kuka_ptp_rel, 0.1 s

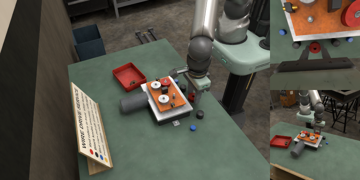R joints -19 31 26 110 -19 43 56, 415 305 41, 0 0 -100, 0 -100 0, 39. Torso joints 505. Camera 727 765 648, -13 -69 -71, -95 30 -12

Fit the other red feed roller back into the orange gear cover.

PTP_REL {A1 0.69, A2 -1.11, A3 0.44, A4 -1.71, A5 1.10, A6 2.63, A7 -1.19}
GRIP(0.0)
